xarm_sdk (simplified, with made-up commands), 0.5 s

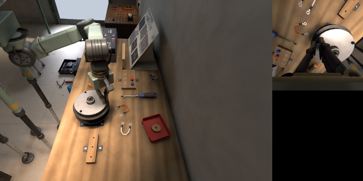R 621 -324 119, 0 0 -100, -91 -41 0, 8. Camera 649 -766 636, 18 66 -73, 98 -19 7
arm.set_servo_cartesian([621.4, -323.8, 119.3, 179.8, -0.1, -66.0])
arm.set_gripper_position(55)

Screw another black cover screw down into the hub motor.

arm.set_servo_cartesian([628.1, -325.5, 118.2, 180.0, -0.3, -134.4])
arm.set_gripper_position(40)
